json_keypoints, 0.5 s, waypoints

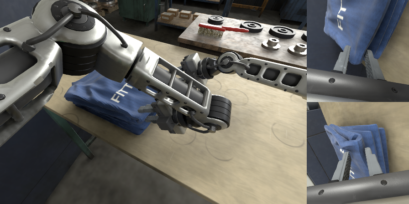R 566 -73 894, 39 73 -56, -26 -50 -83, 30. L 385 23 894, 39 73 -56, -26 -49 -83, 31. Base. Head 0 49. Camera 118 0 1255, 66 0 -75, 0 -100 0
{"right": {"points": [518.7, -160.3, 961.6, 572.2, -60.3, 915.0, 558.9, -85.3, 873.3]}, "left": {"points": [338.4, -64.6, 960.3, 378.7, 10.8, 872.4, 392.1, 35.8, 914.7]}, "base": [0.0, 0.0, 0.000], "head": [0.000, 0.850]}

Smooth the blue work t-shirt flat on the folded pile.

{"right": {"points": [506.0, -183.0, 984.0, 556.4, -88.9, 923.7, 540.6, -118.1, 885.9]}, "left": {"points": [325.9, -86.6, 984.1, 360.2, -22.2, 885.5, 376.2, 7.6, 923.6]}}
